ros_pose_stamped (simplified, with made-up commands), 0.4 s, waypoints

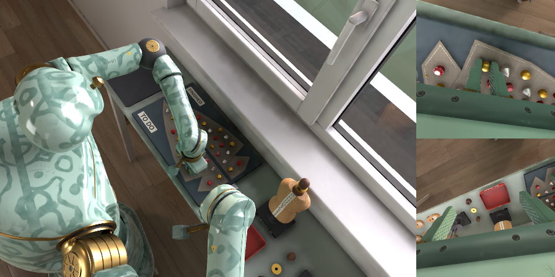R 343 -298 1094, 0 0 -100, 0 100 0, 110. L 419 -6 813, 1 1 -100, -19 98 1, 15. Base. Camera 202 -416 1847, 27 42 -87, 90 -44 7
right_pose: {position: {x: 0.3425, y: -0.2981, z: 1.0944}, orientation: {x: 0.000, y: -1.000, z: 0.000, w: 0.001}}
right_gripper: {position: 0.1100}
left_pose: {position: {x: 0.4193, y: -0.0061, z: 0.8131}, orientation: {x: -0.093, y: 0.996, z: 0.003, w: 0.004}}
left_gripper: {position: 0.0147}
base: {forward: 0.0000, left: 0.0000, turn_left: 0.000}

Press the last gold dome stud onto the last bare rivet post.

right_pose: {position: {x: 0.3421, y: -0.2976, z: 1.0942}, orientation: {x: 0.000, y: -1.000, z: 0.000, w: 0.001}}
left_pose: {position: {x: 0.4189, y: -0.0063, z: 0.8185}, orientation: {x: -0.089, y: 0.996, z: 0.007, w: 0.004}}
left_gripper: {position: 0.0297}
base: {forward: -0.0001, left: 0.0002, turn_left: 0.001}
